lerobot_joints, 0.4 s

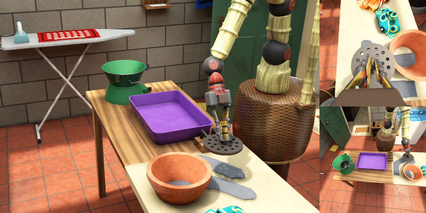R joints -26 3 41 103 54 32 -112, 444 338 188, -1 47 -88, 100 2 0, 12. Torso joints 252. Base. Camera 1066 1553 926, -26 -87 -42, -96 28 1
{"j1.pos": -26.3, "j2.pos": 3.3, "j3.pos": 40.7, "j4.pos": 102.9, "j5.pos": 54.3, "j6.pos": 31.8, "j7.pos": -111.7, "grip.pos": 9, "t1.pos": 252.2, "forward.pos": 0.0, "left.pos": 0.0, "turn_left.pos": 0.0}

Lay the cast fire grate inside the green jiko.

{"j1.pos": -16.0, "j2.pos": 1.1, "j3.pos": 37.8, "j4.pos": 104.6, "j5.pos": 51.1, "j6.pos": 31.9, "j7.pos": -103.9, "grip.pos": 0, "t1.pos": 252.4, "forward.pos": 0.0, "left.pos": 0.0, "turn_left.pos": 0.0}
